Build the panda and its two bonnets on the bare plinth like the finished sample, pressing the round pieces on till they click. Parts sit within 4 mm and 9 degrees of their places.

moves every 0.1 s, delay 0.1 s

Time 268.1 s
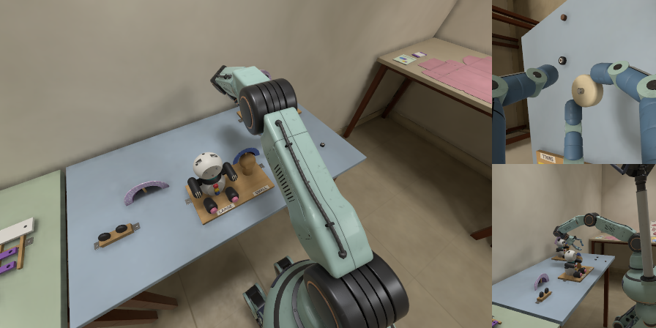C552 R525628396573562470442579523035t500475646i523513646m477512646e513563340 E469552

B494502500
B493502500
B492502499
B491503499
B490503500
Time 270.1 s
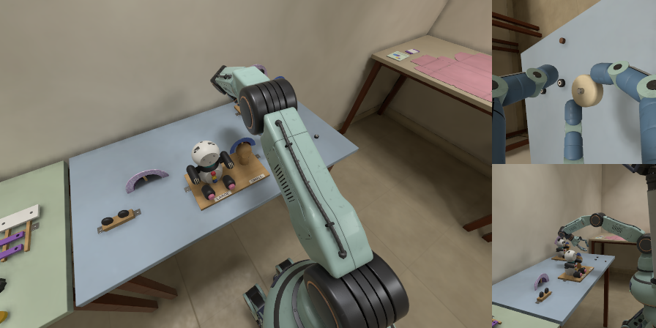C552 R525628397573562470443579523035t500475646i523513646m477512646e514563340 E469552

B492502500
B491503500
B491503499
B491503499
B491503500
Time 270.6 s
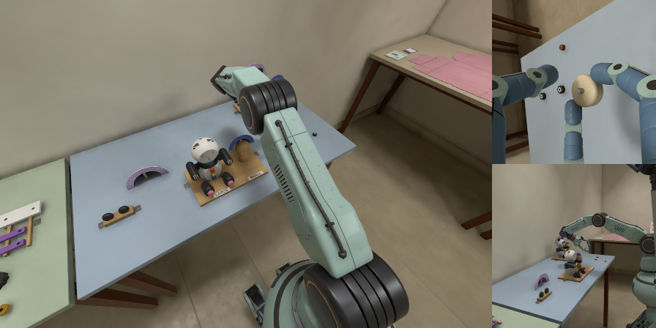C552 R525628397573562470443579523035t500475646i523513646m477512646e514563340 E469552

B491503500
B492502499
B493502499
B495502500
B497501500
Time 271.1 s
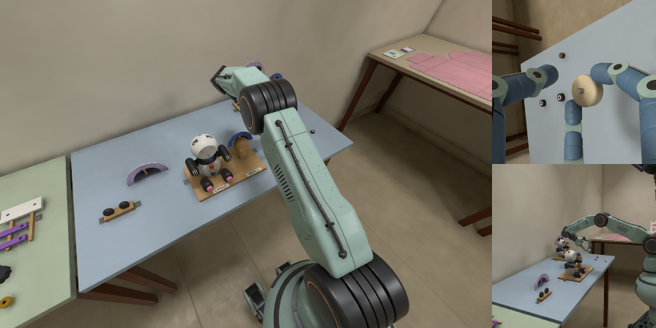C552 R525628397573562470442579523035t500475646i523513646m477512646e513563340 E469552

hold
hold
hold
hold
hold
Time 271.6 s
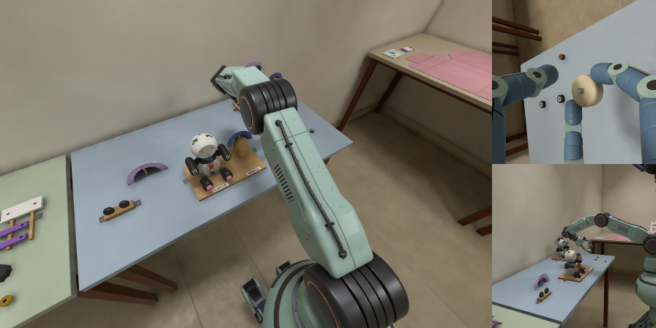C552 R525628397573562470442579523035t500475646i523513646m477512646e514563340 E469552

hold
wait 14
R491492492508500503500
R481486482516499506500
R472487472522499509500
R465494466526500513500
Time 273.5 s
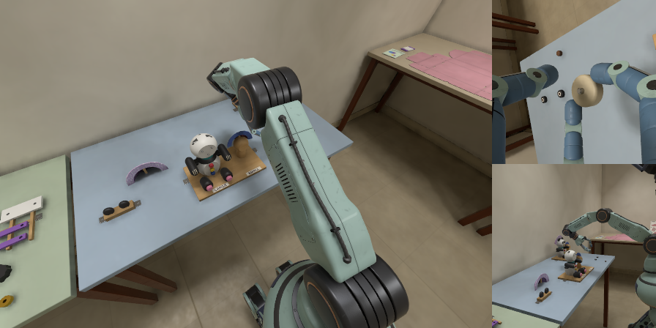C552 R522625393570568479439573531035t500475646i523513646m477512646e513552333 E469552

R463497465527501515500
R465498466526502516500
R467499467525502518500
R467500467525502519500
R467500467524502521500
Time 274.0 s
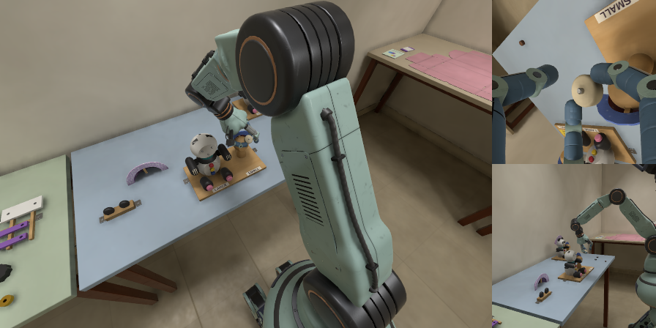C552 R502624375547587517425530559035t500475646i523513646m477512646e517523306 E469552

R467500468523503522500
R467501468521503523500
R466503468520502523500
R470508471517502522500
R474514475514501521500
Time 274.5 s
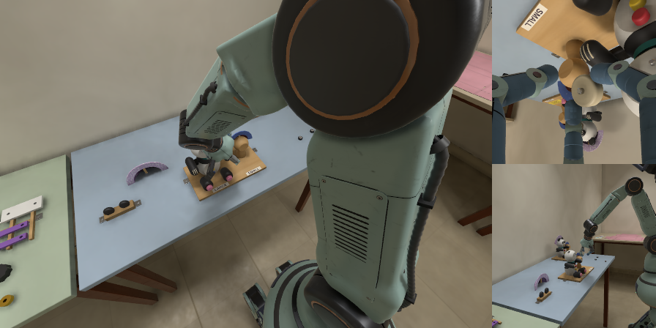C552 R484624358512584553427472562035t500475646i523513646m477512646e525511286 E469552

R480518489510500517500m501500500
R486520506506500511500
R492515511503500506500
Ri498500499m502500500
R500500501
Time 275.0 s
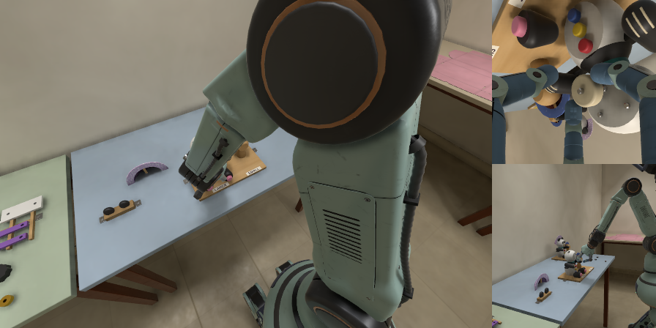C552 R474633354492575565439445556035t500475646i523513646m477512646e520513288 E469552

hold
hold
hold
hold
R500500501
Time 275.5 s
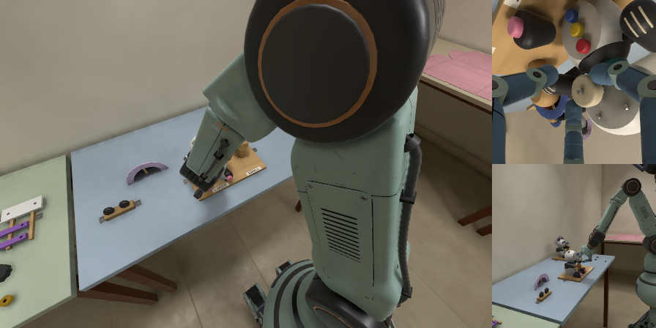C552 R473633354491575565439444556035t500475646i523513646m477513646e520514288 E469552

hold
hold
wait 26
R496500507501502501500
R492500514502502501500
R493500512
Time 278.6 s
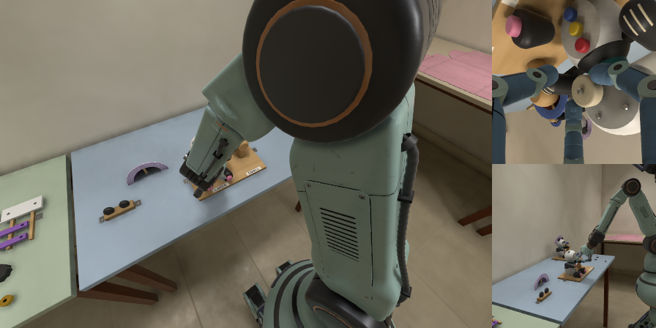C552 R473633356492575566440443557035t500475646i523513646m477513646e519514289 E469552

R497500506
R498499503
R498500503
R499500503
R499500502
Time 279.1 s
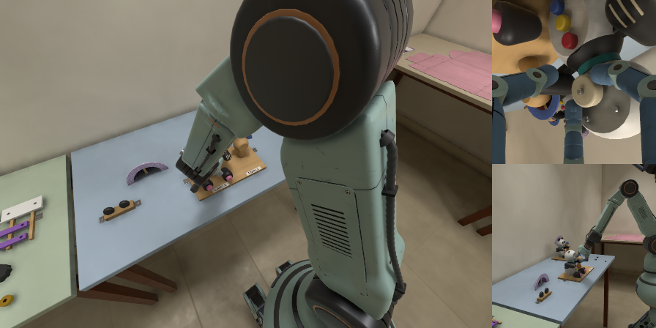C552 R470633360492574567440443556035t500475646i523513646m477513646e517515291 E469552

R499500501
hold
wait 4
R500500499
hold
hold
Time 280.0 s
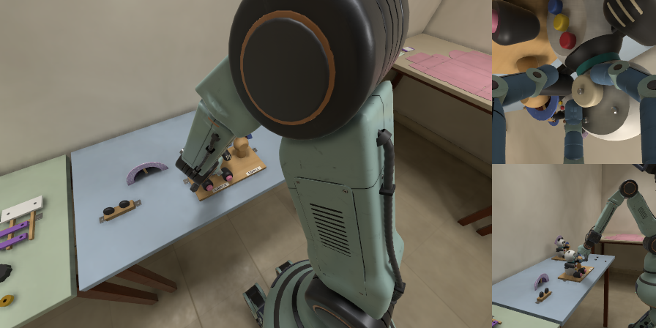C552 R470633360492574567441443556035t500475646i523513646m477513646e517516291 E469552

R500500500500501500500
hold
hold
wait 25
R500500501
R499500502
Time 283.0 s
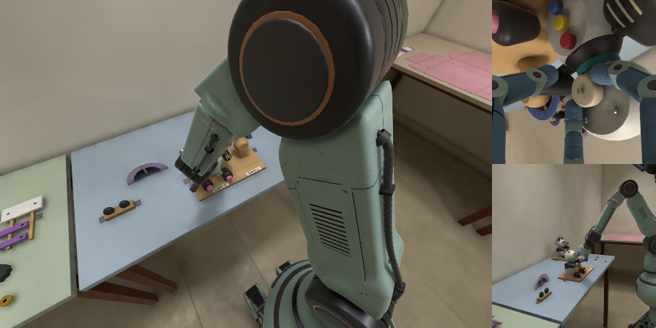C552 R470633360492574567441443557035t500475646i523513646m477513646e516516291 E469552

hold
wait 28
Ri499500500
Rt500498501i501501501m499501500
Rt500496501i503502501m497502500
Rt500495501i503503501m497503501
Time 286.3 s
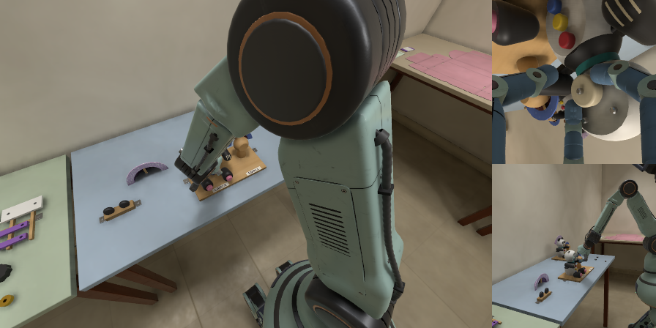C552 R470633360492574567441443557036t500475646i523513646m477512646e516516291 E469552

Rm497502500
Ri502502500
Ri502502500m498502500
hold
R502500498i502502501
R507500491i502502501
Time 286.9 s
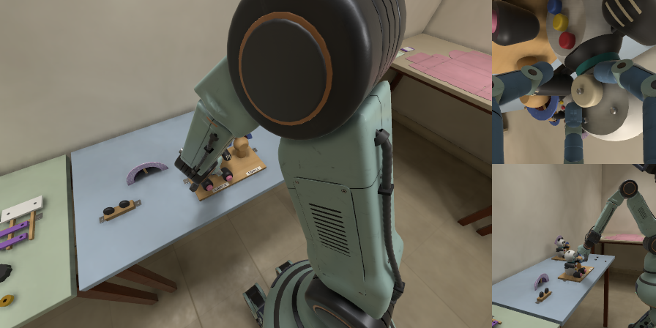C552 R470633360492574567441443557044t500470647i526515646m474515646e516516291 E469552

R508500489t500506500i496498501m503498501
Ri495497500
Rt500506500i495497500m504497500
R499500501t500506500i494497500m505497500
R499499501t500506500i495497500m505497500
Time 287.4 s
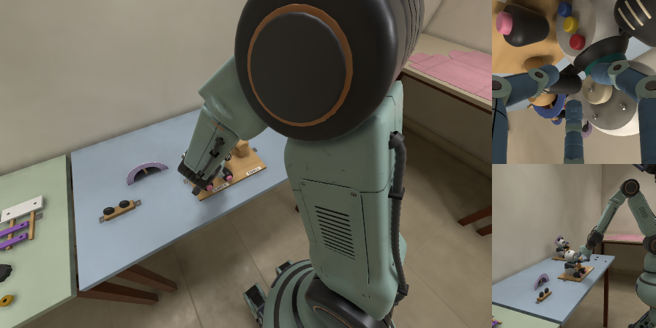C552 R472633357492574567441443557035t500476647i522513647m477513647e518515289 E469552

R499499501t500506500i494497500m505497500
R499499502t500506500i494497500m505497500
Rt500506500i494497500m505497500
R499500501t500506499i494496499m505497499
R499500501t500506499i494496499m506497499
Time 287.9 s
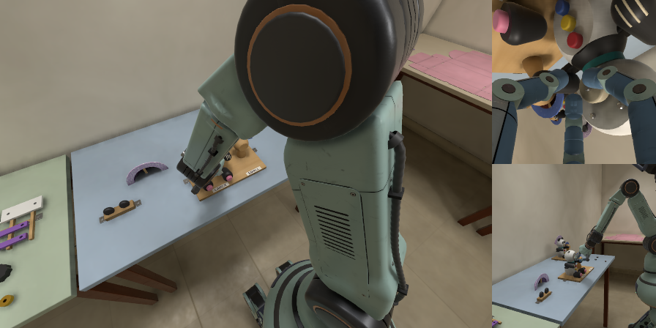C552 R472632358492574567441443557016t500486647i514508647m484509647e518515289 E469552

R499499501t500505500i495497500m505497500
Rt500504500i495497500m504498500
Rt500504500i495497500m504498500
R500500499t500504500i495497500m505497500
Rm505497500
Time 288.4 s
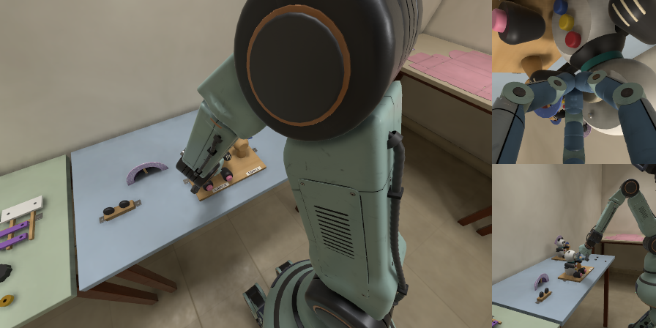C552 R471632358492574567441443557002t500493647i507504648m491505647e518515290 E469552

R500499500m505497500
R499499501t500505498i493496496m505497497
Rt500506497i493495495m506497496
R499500502i493496496
R498500503i493496496
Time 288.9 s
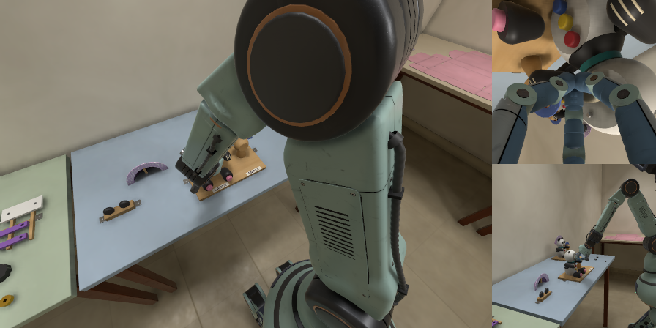C552 R471632358492574567441443557000t500494647i506504648m493504647e518515289 E469552

R497500505
R496500507i493496496
R495500509
R495500510t500506497i493499497
R494500512i494500497
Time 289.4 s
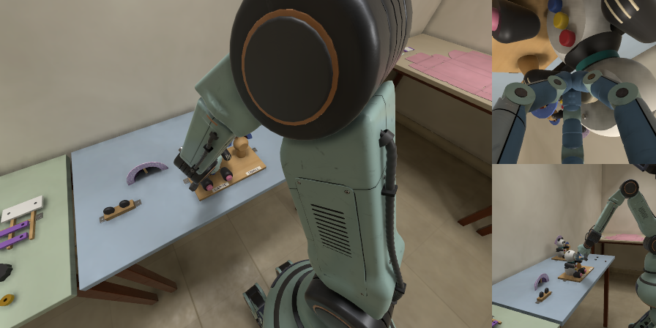C552 R469632361493574567441443557000t500491648i506500647m493501646e516515291 E469552

R493501512t500507496
R494501512t500508496i494503498
R494502511i494505499
Rt500509496i494506499m504505500
Rt500509496
Ri495507499
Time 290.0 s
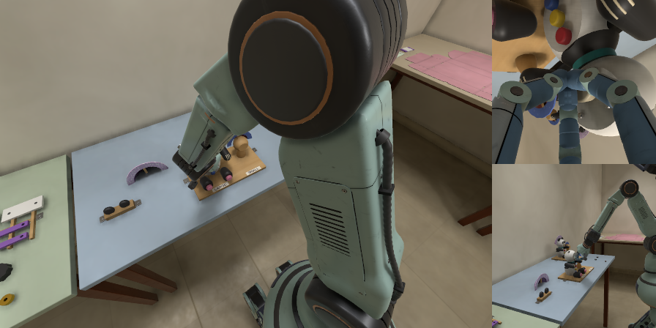C552 R468631362493574567441443557003t500487649i507496645m493497644e516516292 E469552

R496502509t500509496
R499502504t500508496m504506500
R501502499i495507500
R504501494i495506499
R509498488t500504497i497505499m502504499
R515493482500499500500t500494499i505508500m494506500
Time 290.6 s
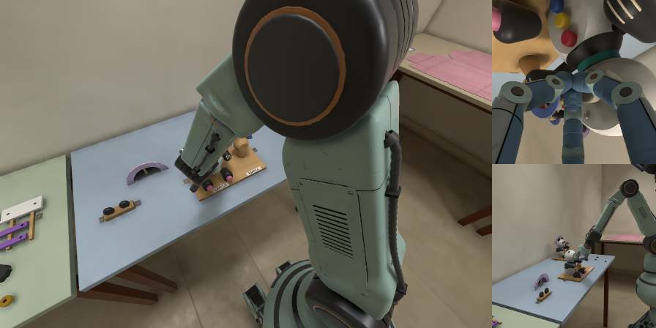C552 R471632358492574567441443557000t500491647i506503646m494503646e517515290 E469552

R525493486500498496500t500483500i516511501m485509501
R537499502500495489500t500481500i519512501m483510501
R544506517499493484500t500487500i514508501
R544510525499492482500t500495500i507503500
R542511528499491481500i502500500m498501500
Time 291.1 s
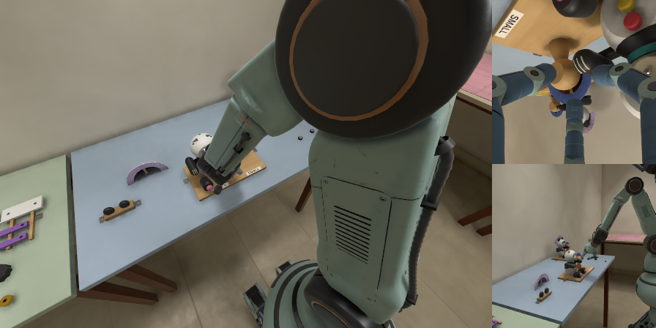C552 R489632360499575566427454551039t500472646i523516646m478514646e525512287 E469552

R543512529498490480500t500501500i500499500
R543512529497490479500i499499500
R542511528496490478500i499499500
R541511528495490478500t500501500i499499500m501499500
R541511528495490478500
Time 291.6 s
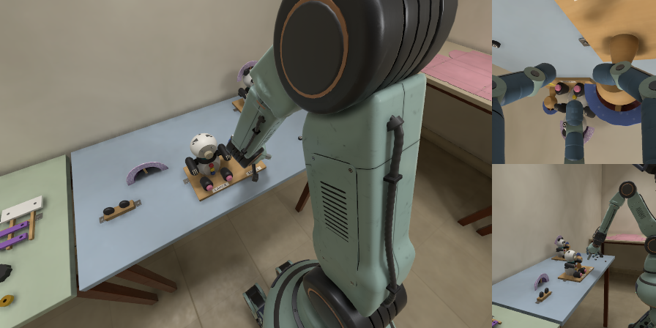C552 R512638376515575564407489535039t500473646i524515646m477514646e525515297 E469552

R542511529494490478500i499499500
R542511529493490478500t500501500i499499500
R542511528492490478500
R542511528491490478500
R542512529490490479500
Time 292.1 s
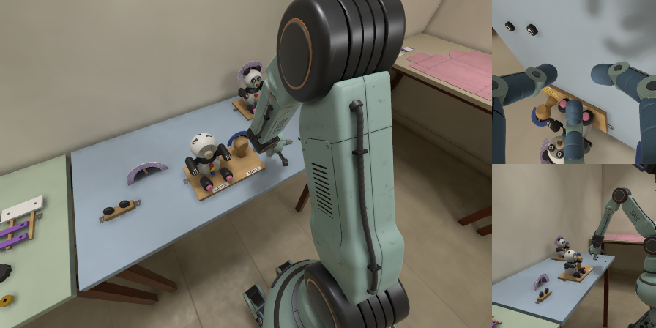C552 R535644392534573560406532515036t500474646i522513646m478513646e527523311 E469552

R541512528490490480500
R542511528490490480500
R542511529489491481500
R541511529488492482500
R541511528488492483500
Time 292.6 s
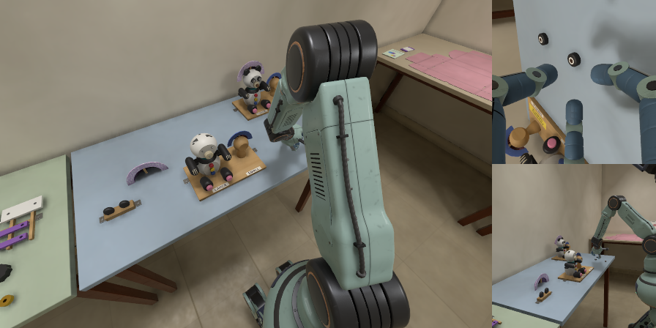C552 R559650408550568554424564489036t500474646i522513646m478513646e533534326 E469552

R541511528489492484500
R539511527490493485500
R534509524491494487500
R527507520493496491500
R520505514495497494500
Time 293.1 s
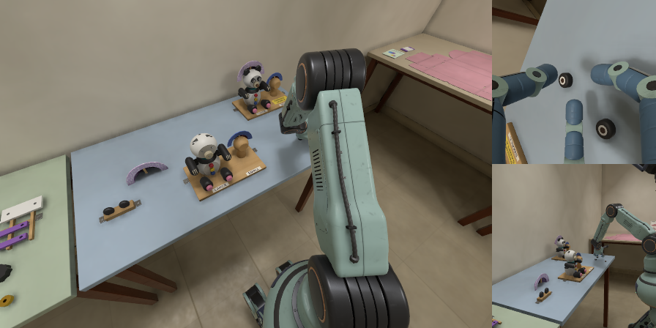C552 R580656423561563548447578466036t500474646i522513646m478513646e540547339 E469552

R509503506
hold
R499499500
hold
hold
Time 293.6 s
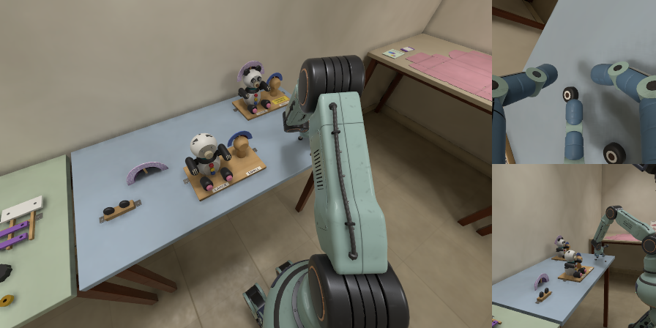C552 R583657426563562547450578463036t500474646i522513646m478513646e543551341 E469552

R500501508
R499502516500500499500
R499503520
R499504521
R500508518
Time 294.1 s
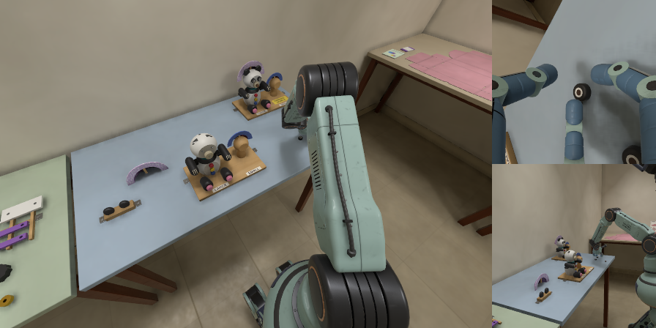C552 R583657432563561547451579463036t500474646i522513646m478513646e542555343 E469552

R500511513
R500512507
R500510503t500505500i496497500m504497500
R500506500t500511500i491494500m509494500
R500503500t500502500i499499500m501500500
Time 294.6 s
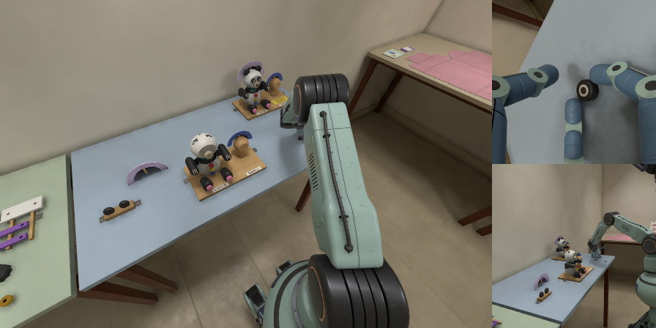C552 R583663437563561547451579463030t500477646i521511646m480511646e543562347 E469552

R500502500t500502499i497499499m503499499
hold
Rt500503500i496499500m503500500
Rt500502500m503500500
hold
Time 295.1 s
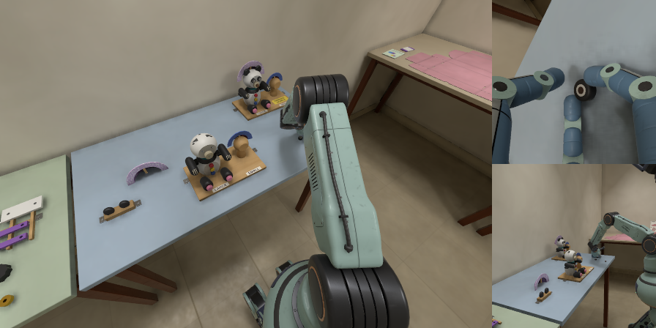C552 R583663437563561547451579463022t500482646i517509646m482508646e543563347 E469552

Ri497500499
R500497500
R500494500
R500492500
R500493500
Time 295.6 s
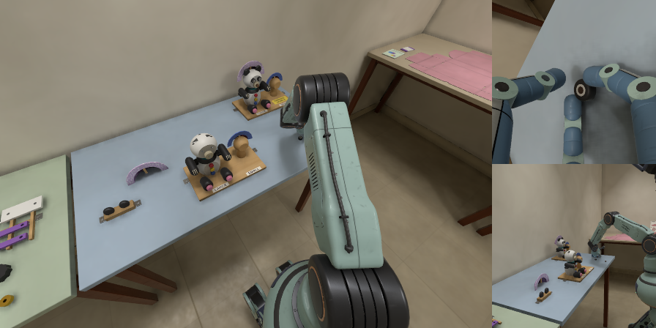C552 R582662437563561547451579463021t500482646i517508646m482509646e543562347 E469552

R500496500
hold
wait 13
R500497500
R495487497501500501500
R488477491503501502500
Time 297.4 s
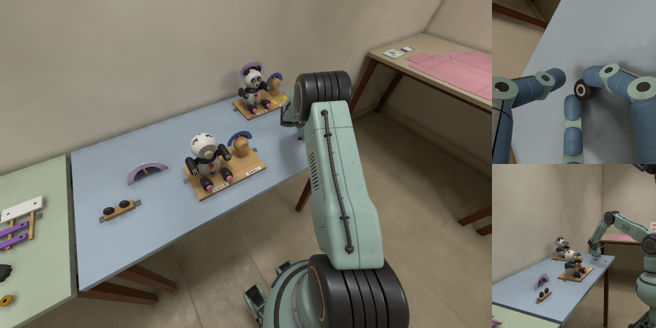C552 R582660437563561547451579463021t500482646i517509646m482509646e543560346 E469552

R476476482506503506500
R465482474509505510500
R460488471511506512500
R458491470512507513500
R457492469512507514500
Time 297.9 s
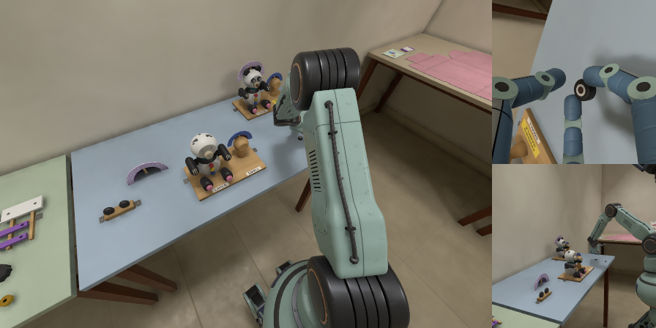C552 R568650426558563552438575477021t500482646i517509646m482509646e536545337 E469552

R458492469511507515500
R458492469511508516500
R458491469512508516500
R459490470511508517500
R459490470511509518500
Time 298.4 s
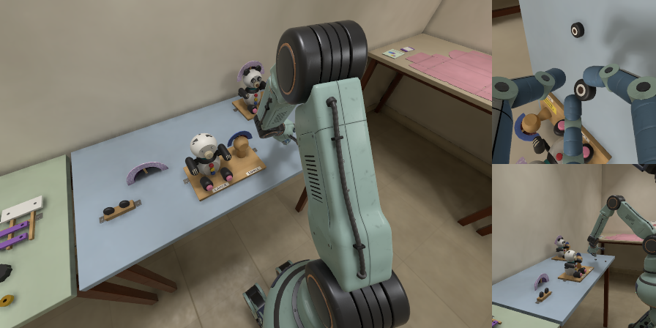C552 R545645409547566559418557502021t500482646i517509646m482509646e528532324 E469552

R459489470510509518500
R459489470510508518500
R458489469510509519500
R459489470509509520500
R458489470508509520500
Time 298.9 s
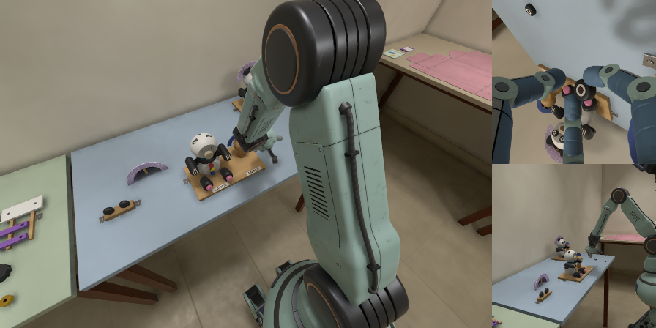C552 R523639391534568565406523524021t500482646i517509646m482509646e523523310 E469552

R459489470507508519500
R458488470507508519500
R459489470506509519500
R459489470505508519500
R459489470505508518500
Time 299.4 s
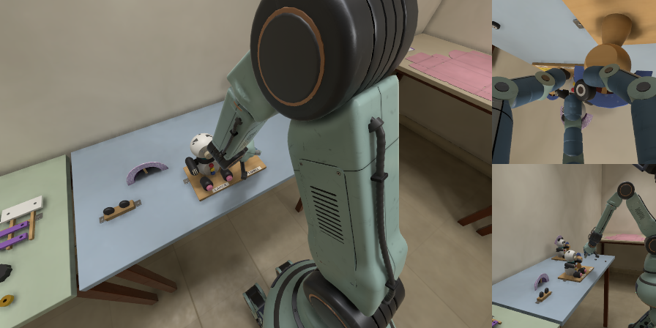C552 R500633374520569570410484541021t500482646i517509646m482509646e520516296 E469552

R459489471504508518500
R458489471503507517500
R459490473503506516500
R462492477502505514500
R468498488501504510500
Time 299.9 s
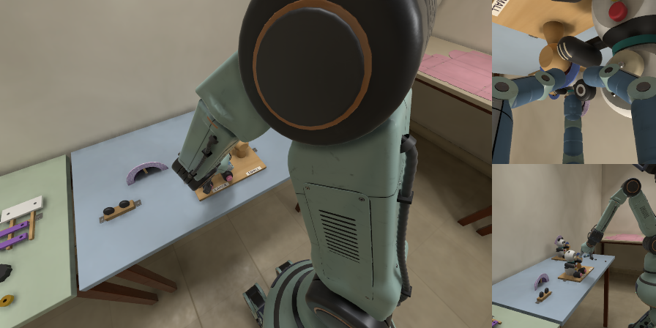C552 R478627357507568573427454550021t500482646i517509646m482509646e518514287 E469552

R476503499501502505500
R487504503
R496501502500500501500
hold
R501500500
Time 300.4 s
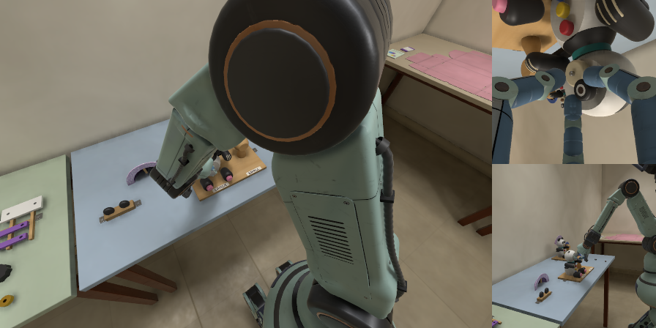C552 R467627354504568573434447553021t500482646i517509646m482509646e514516287 E469552

hold
hold
hold
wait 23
R499499504500499500500
R498498507
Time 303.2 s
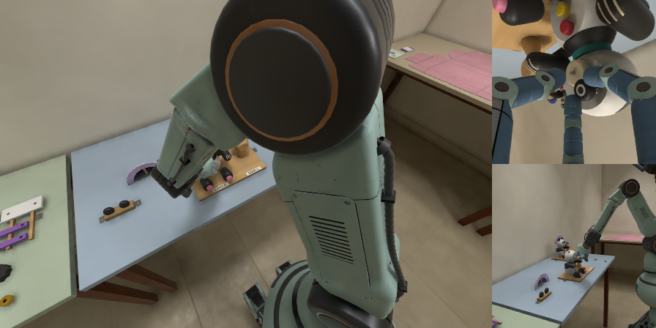C552 R468627354503568573434446553021t500482646i517509646m482509646e514515287 E469552

R498498507
R498499505
R498500503
R498500503
R498500503
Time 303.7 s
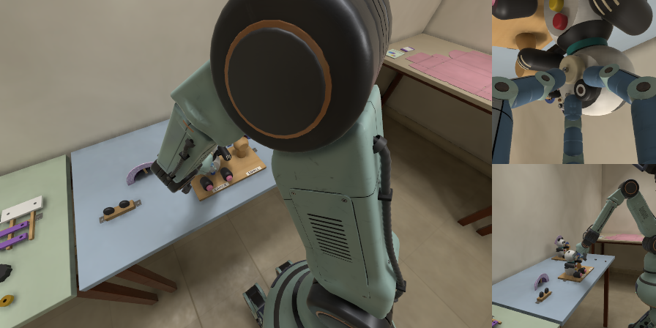C552 R466626357503568573434446552021t500482646i517509646m482509646e513516288 E469552

R498500502
hold
hold
hold
hold
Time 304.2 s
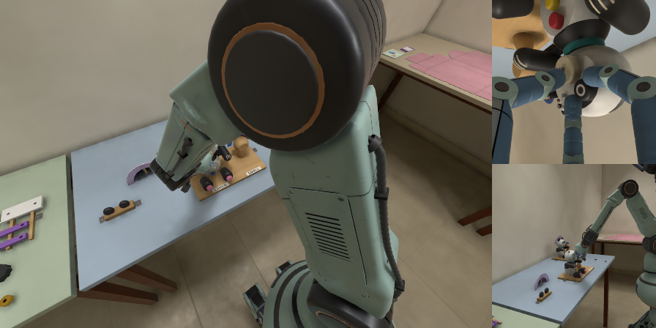C552 R466626358503568573434446552021t500482646i517508646m482509646e513516288 E469552

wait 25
Rt500499500i499501499m501501499
Rt500496501i501502500m499502500
Rt500495501i502503500m498502500
Ri502503501
hold
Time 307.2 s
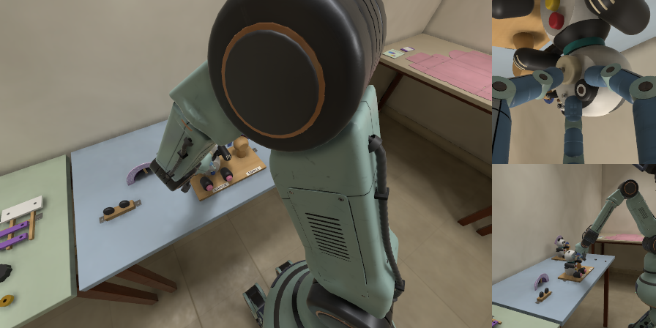C552 R466626358503568573434446552026t500479646i518510646m481510646e513516288 E469552

hold
Ri501501500
R501501499
R505500495i501501500
R507500492t500505500i496498500m504498500
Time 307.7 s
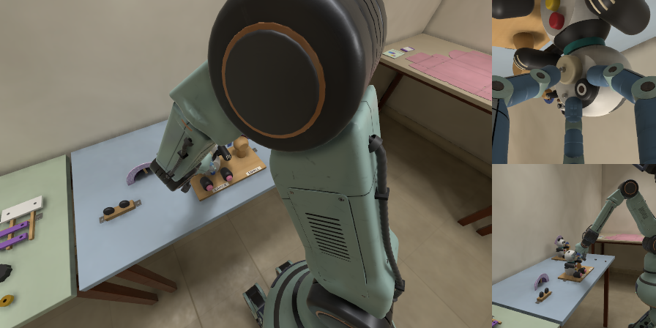C552 R466626358503568573434446552029t500477647i520511647m480511646e513516288 E469552

R505500494
R501500499t500505500i496497500m504498500
R499499502t500505500i496497500m504498500
R498499502t500505500i496497500m504498500
Rt500505500i495498500m504498500
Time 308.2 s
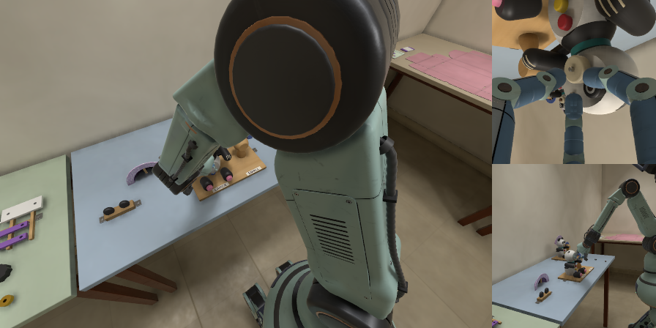C552 R468626356503568573433446552018t500484647i515509647m485509646e514515287 E469552

R499500501t500505500i495498500m504498500
R499500501t500505500i495497500m504498500
R499500501t500506500i495497500m504498500
R499500501t500506500i495497500m504498500
R499500501i495497500m504497500
